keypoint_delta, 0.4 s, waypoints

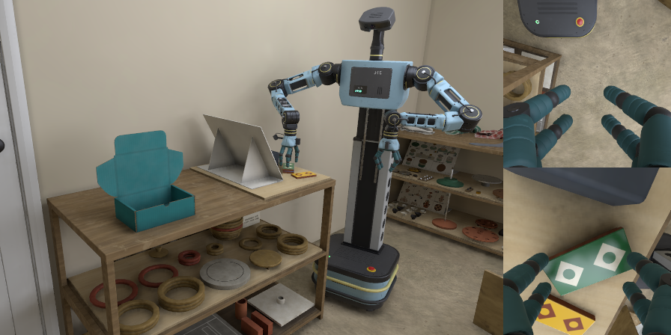R 196 508 1831, 0 100 0, 51 0 86, 81, tips 19 -48 132, 19 50 131, -19 49 131, -19 -50 131. L 618 475 1658, -1 100 0, 84 0 -53, 34, tips 18 25 131, 19 -25 131, -19 -24 131, -19 24 131. Base. Camera 565, 1 28 96, 100 -2 0

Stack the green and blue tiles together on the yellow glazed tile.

R500500500470499543531499458t500503499i500495499m500495499r500504499 L500500500504500498496500503t500501500i500500500m500501500r500500500 B500500500
